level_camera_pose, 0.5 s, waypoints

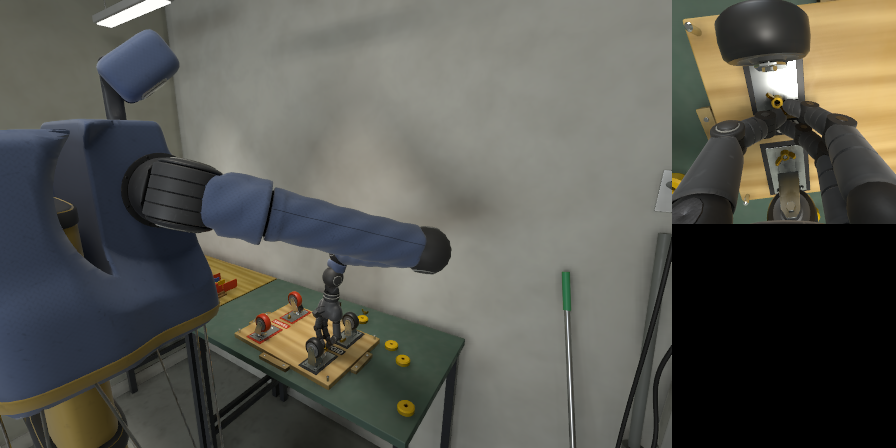R -39 760 1120, -9 100 -4, -67 -3 74, 0, tips 0 -8 176, 15 8 178, -15 4 176. Base. Camera 826, 0 26 97, 100 1 0
R490690530491600496433497574000t500500500i500500500m500500500 B500500500

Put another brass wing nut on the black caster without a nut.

R490693530t500508496i500490496m500496498
